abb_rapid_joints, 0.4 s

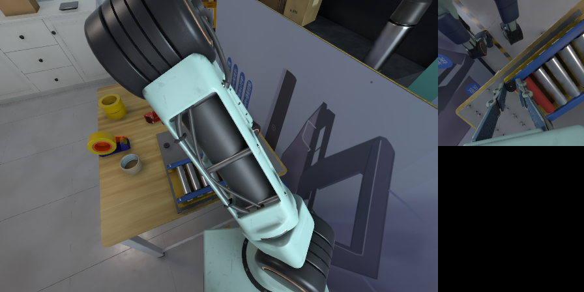R joints -56 38 -52 141 68 31 132, 327 43 81, 0 0 -100, 11 99 0, 26. Torso joints 327. Camera -6 131 734, 59 -3 -80, -6 -100 0
MoveAbsJ [-55.5,37.9,-51.9,141.3,68.1,31.5,131.8], vmax, fine, tool0;
g_MoveTo 26.0;
Set_torso [326.8];

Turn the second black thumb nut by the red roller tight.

MoveAbsJ [-55.9,38.4,-52.6,141.3,67.4,31.2,132.7], vmax, fine, tool0;
g_MoveTo 37.2;
